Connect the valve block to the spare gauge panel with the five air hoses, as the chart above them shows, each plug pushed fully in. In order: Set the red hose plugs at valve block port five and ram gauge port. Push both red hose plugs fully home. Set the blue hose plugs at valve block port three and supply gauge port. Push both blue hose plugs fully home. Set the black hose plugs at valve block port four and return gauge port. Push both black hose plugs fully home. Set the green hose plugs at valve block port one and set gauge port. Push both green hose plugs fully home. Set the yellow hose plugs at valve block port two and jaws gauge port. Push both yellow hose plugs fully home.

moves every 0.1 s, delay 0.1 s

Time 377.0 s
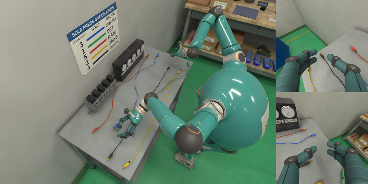C551 R572697504474555579584472547025t500478646i512521646m488521646e625629512 L477696338432553449458529586027t500523646i512479647m488479647e544637304

R500498503
hold
hold
R493503504t500497500i500503500m500503500 L494503504
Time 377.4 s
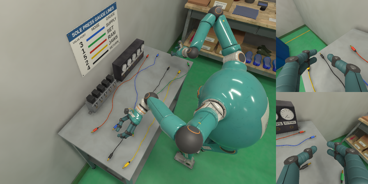C551 R572696506473553581584471546025t500478646i512521646m488521646e626629512 L477696338432553449458529586027t500523646i512479647m488479647e544637304

R484506508t500496500i500504500m500504500 L487506510
R476509513i500504500m500504500 L480508515
R470511516e488508499 L475510516500500501500
R464513520 L470513518e461585504
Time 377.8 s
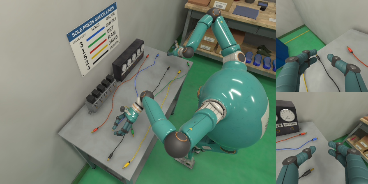C551 R565699510474553581584471546032t500475646i512524646m488524646e624632512 L470699343432553449458529586027t500523646i512479647m488479647e536647304

R457515524 L465516523e464569521
R452518527500500500500 L462517530e470542531
R451519528 L462517531e475523534
R452519527 L462518528e479513534
